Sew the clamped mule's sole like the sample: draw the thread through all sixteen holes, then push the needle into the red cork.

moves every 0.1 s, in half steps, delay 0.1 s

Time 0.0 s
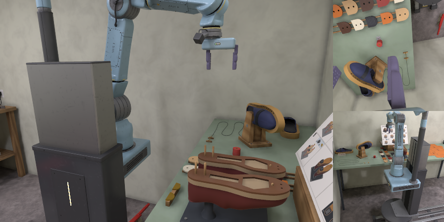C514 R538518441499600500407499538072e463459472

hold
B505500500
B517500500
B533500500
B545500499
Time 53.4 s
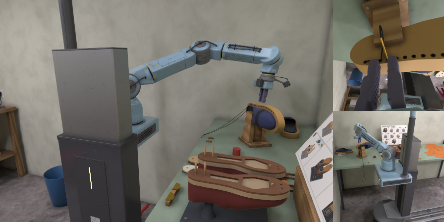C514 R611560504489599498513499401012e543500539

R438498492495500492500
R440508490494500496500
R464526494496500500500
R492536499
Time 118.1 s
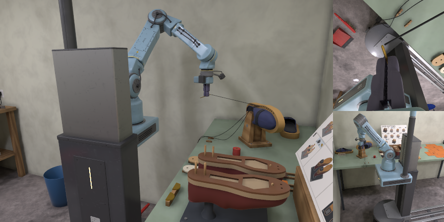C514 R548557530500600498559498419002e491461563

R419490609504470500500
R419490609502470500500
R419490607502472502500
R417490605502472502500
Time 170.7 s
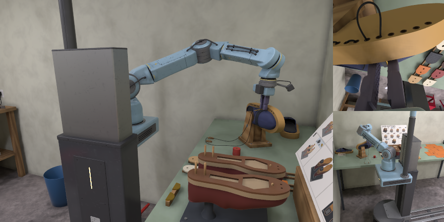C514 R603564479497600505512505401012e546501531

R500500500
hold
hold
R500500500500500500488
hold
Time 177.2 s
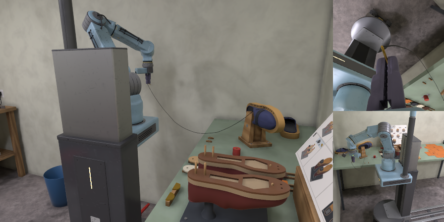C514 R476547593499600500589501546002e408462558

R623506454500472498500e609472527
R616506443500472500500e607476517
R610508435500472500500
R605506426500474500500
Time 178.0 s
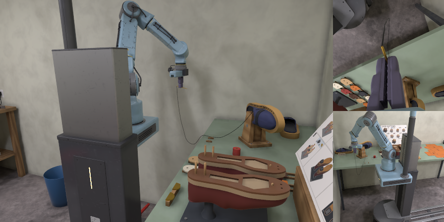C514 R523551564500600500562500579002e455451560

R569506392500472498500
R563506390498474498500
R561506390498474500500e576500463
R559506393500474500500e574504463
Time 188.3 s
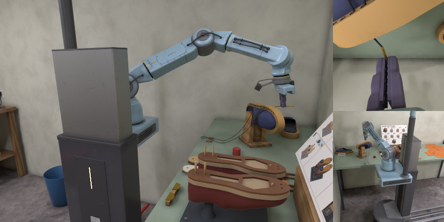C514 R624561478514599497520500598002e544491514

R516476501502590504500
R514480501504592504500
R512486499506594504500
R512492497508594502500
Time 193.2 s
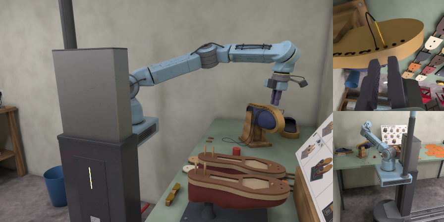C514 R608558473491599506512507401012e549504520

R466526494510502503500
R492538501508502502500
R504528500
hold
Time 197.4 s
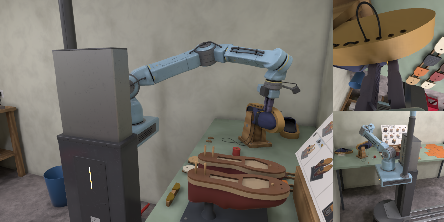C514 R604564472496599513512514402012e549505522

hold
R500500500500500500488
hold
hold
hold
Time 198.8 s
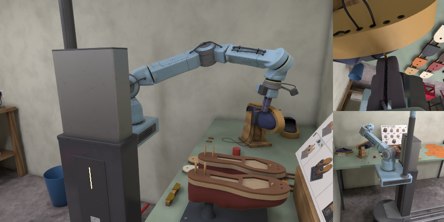C514 R599564472485598511511513401002e549504522

R421480511493488490500e465456574
R410480532493482490500e452452591
R414484569493478492500
R422488595494478494500
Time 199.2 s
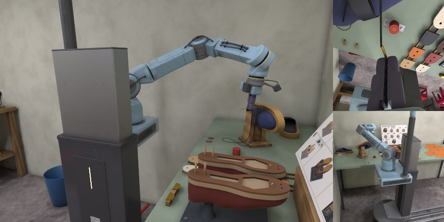C514 R583561474490599505520507402002e541495537

R429490608498478496500
R431490612500476496500
R431490610498476494500
R429490614498476494500e394474594
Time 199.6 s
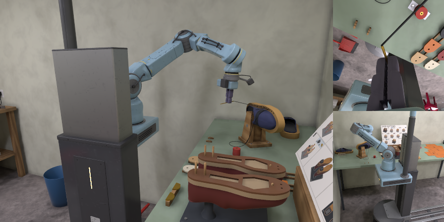C514 R565558499495600501539503408002e518484564

R429490612500476496500e391480583
R431490612500476496500
R429490614500476496500
R429490616500476498500
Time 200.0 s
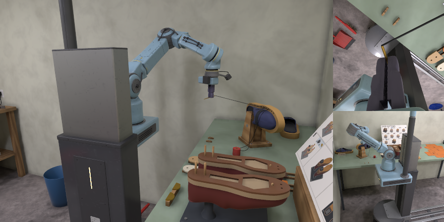C514 R550556522500600499554499416002e493481581

R431490614502476500500
R431492612502476502500
R427490616502476502500
R427490614502478502500
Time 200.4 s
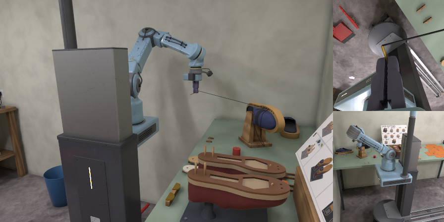C514 R537554543500600499567499425002e472480588

R423490611502476502500
R417492609502474500500e375512504
R412490601502474500500
R404490594500476502500
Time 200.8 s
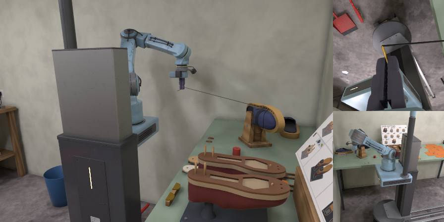C514 R518552568501600499580499440002e438482590

R397490584500476502500
R389490581502476500500
R387490573502476500500
R383490569502476502500
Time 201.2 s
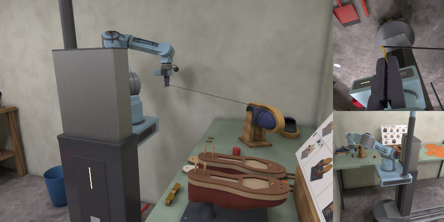C514 R499550583501600499588499452002e418483585

R388490563500476502500
R388490561500478502500
R402492554500480500500
R419494545502484500500
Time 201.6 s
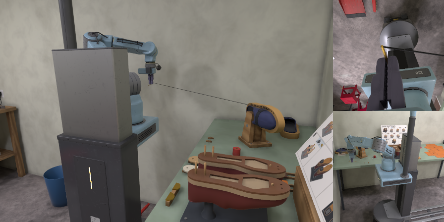C514 R474548597500600499595500468002e397486574

R440496532502488502500
R459498521502492502500
R479498513
R494498506500498500500
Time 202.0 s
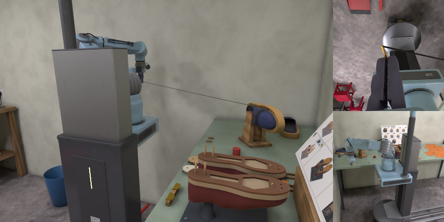C514 R460547605500600500597500477002e388488567

hold
hold
R517502491500494500500
R535502482500488500500
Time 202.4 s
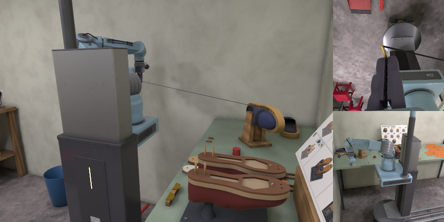C514 R459547605500600500598500478002e388488567

R556504473500482500500
R568504464500478500500e549474523
R587506455500472500500e566464526
R599506448500468498500
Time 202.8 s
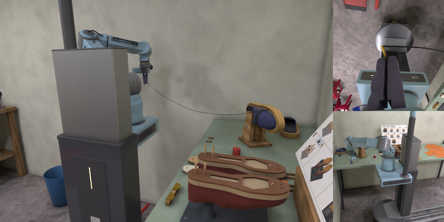C514 R470548599499600500600501491002e396483570

R610506443500466498500
R610506443498466500500
R608506441498464500500
R606506435500464498500
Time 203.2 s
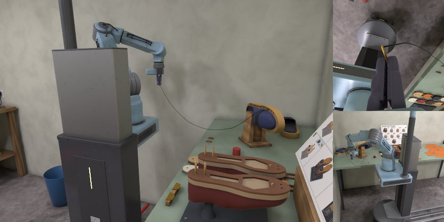C514 R493549588500600500599501516002e417472575

R601506428500464498500
R597508422500464500500
R591508416500464500500
R584506409500464498500e606470473
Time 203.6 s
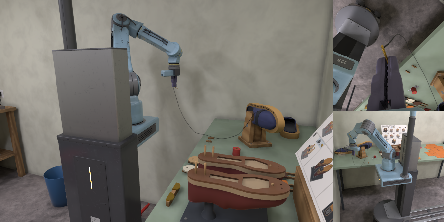C514 R517551570499600500589501545002e449460572

R576506403498464498500
R571506398498464500500
R565506392500464500500
R559506389500464498500
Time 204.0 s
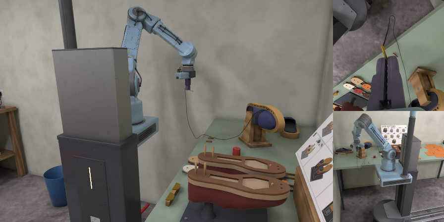C514 R532552552499600500576501565002e466456566

R553506393498466498500
R551506395498466500500
R553506393500466500500
R553506395500466500500e575504447
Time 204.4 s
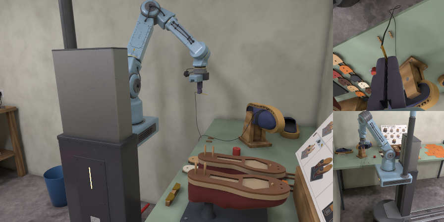C514 R545554525499600500553500585002e489452549

R553506393498466498500e574510445
R555506389498464498500e574512439
R553504391502464496500e570516434
R551506397506466494500e563516428
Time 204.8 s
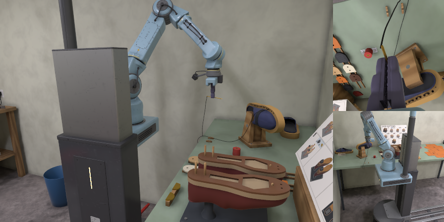C514 R556555505500600500531500595002e501454539

R548506399510468493500e557514415
R546504401513468491500e552516409
R550506405515468491500
R556510411517470491500
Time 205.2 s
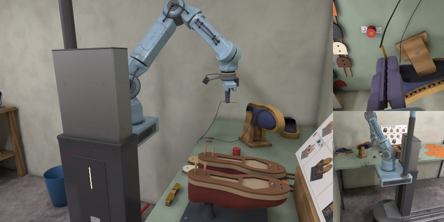C514 R568557480504599510503490599002e517459517

R563516420521472491500
R573524452527480490500
R579530487529490490500
R570526506521496491500
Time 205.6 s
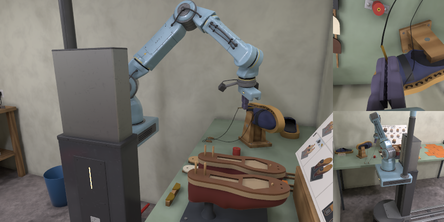C514 R580560467507597525486476596002e526466501

R556518509512498495500
R536508508506500498500
R524506505
hold
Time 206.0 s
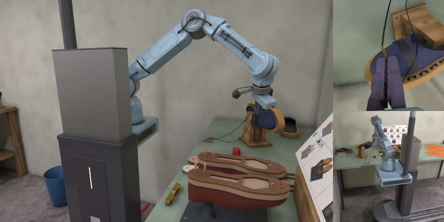C514 R593564468510593536482466593002e534475494

hold
hold
hold
R506498502
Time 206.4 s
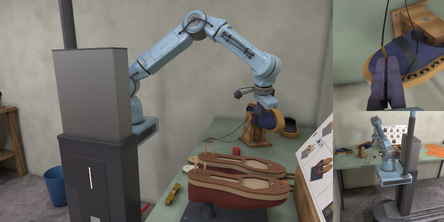C514 R594565468510593536483466593002e534476494

R512498503500500502500
R516500503
R514500501500500502500
R508500501
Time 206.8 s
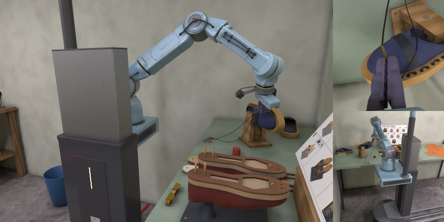C514 R596564469509593536483466593002e535478495

hold
hold
hold
R514500503
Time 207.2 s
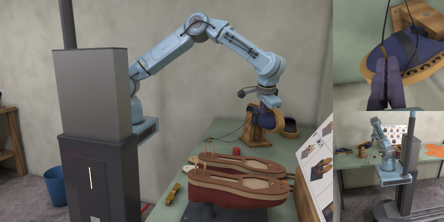C514 R597564469509593536483466593002e535478494

R528500504
R536500506
R534500504
R524500502
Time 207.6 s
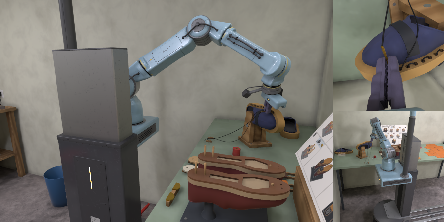C514 R603564469509593536483466593002e537481494

R512500501
hold
R502500498500500500510
R502500498500500500506
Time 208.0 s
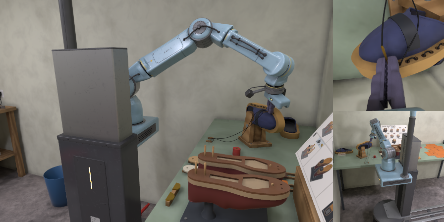C514 R605564470509593536483466593002e539483494

hold
R500500498
hold
hold
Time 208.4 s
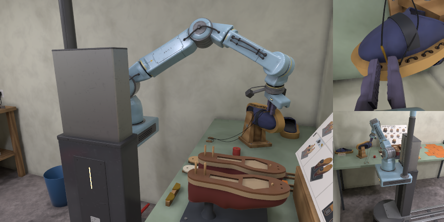C514 R605564470508593536483466592012e539484494

R500496498498502500500
R496480502492502501500
R496464506486502505500
R519468511478502505500
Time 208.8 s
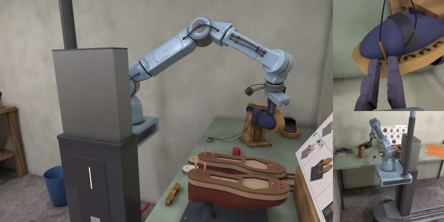C514 R604560470507595531485471594012e538481497

R549486511472502504500
R563502512470502502500
R560510510470504498500e529548542
R534524504474502496500
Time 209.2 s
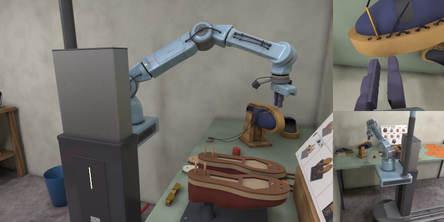C514 R615559472506599512486489598012e541486503

R508538501482500497500
R496528496
R496508498498502500500
hold
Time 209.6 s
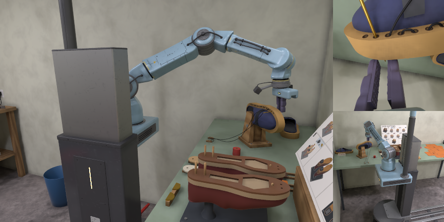C514 R617564472508600501487500599012e544491509

R500500500
hold
hold
hold
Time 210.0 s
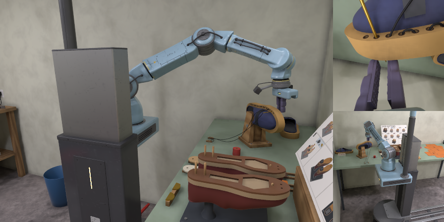C514 R617565472508600501488500599012e544491509

R500502496500500500488
R500502494
R498502496
hold
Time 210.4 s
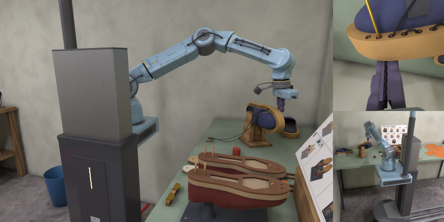C514 R617565471508600501488500599001e544491509

hold
hold
hold
R510500501
R524500503
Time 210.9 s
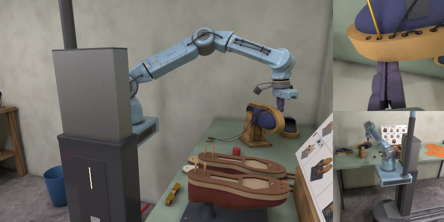C514 R617565471508600501488500599001e545492509

R540502505
R554502507
R548506507
R530510504
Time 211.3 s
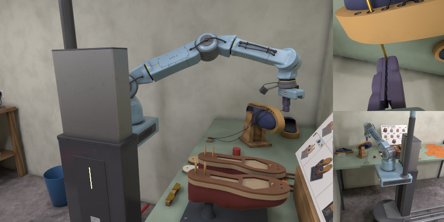C514 R625565472507600501488500599001e548499505

R514506501
R504502500500500498510
R500500500500500500506
R500500502
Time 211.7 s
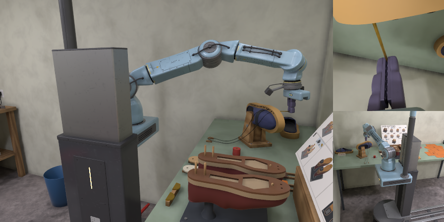C514 R629566473508600501488500599005e550504503

hold
hold
R492496499
R480494501500500502500
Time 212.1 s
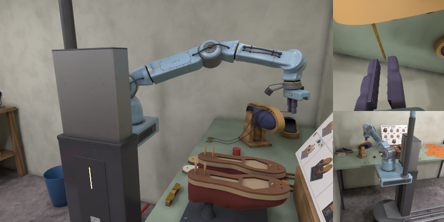C514 R629566473507600501488500599012e550504503

R464492500500500506500
R448496495499500508500
R450500493498500506500
R466500494498500504500
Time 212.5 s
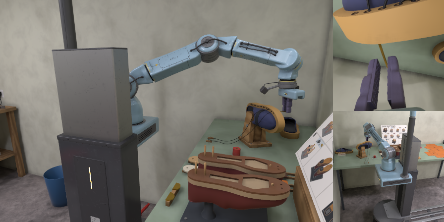C514 R622565472504600501488500599012e547497506

R484500495
R494500496
hold
hold
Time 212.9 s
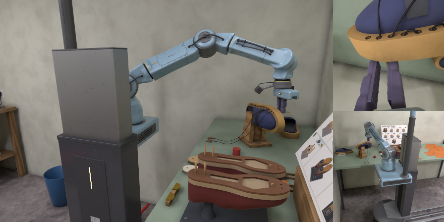C514 R617565471502600500488501599012e545493508

hold
hold
hold
R500500500500500500488
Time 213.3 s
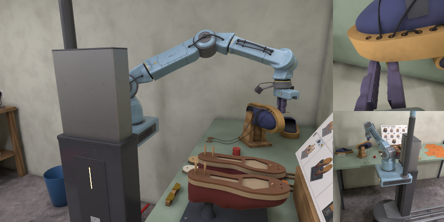C514 R617565471502600500488501599012e545494508

hold
hold
hold
hold
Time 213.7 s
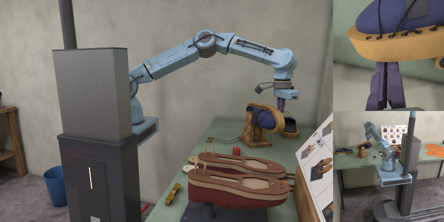C514 R617565471502600500488501599002e545494508

hold
R502500500500500498500
R508498501503500490500
R518498503503500482500
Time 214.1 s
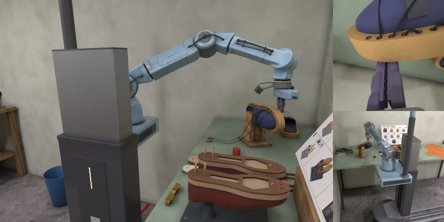C514 R617565471503600500488501599002e545493508

R528496504501500482500
R532496506501506488500
R524492503500524494500e511518511
R514486501500546498500
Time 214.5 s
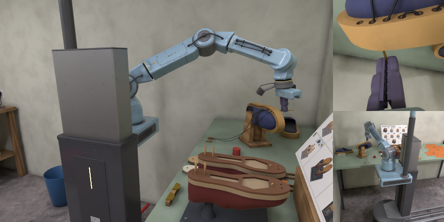C514 R623565472514599501492500600002e545494509

R512482503502564502500
R514480501502578504500
R516478501502586504500
R516476501504592504500
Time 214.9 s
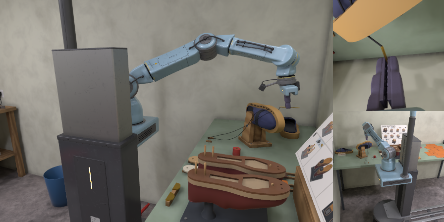C514 R625561472512599495534500594002e547498512

R514482499506594504500
R512490497506594504500
R510496497508594502500
R508500497510596503500
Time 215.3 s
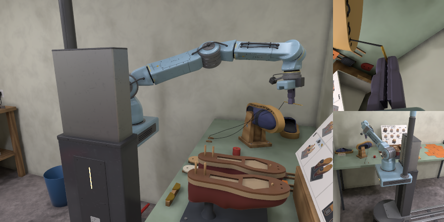C514 R629557472503600492591500542002e551509505

R506502494512592501500
R506504494512594499500
R504504494510594497500
R504508494510592495500
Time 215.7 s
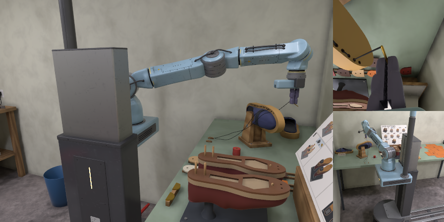C514 R630557471500600498596500472002e552517493

R506506496510594495500
R504508494506594494500
R502512492502588496500e501494540
R498516500500582498500e505502540
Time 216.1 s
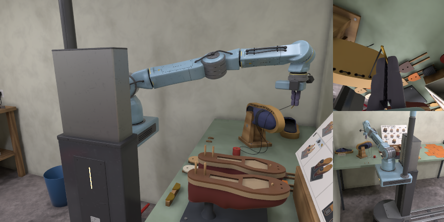C514 R631559470503600503562500422002e552516494

R492524496498568504500e506514526
R488524495498550508500
R488516499497524510500
R488508499499506508500
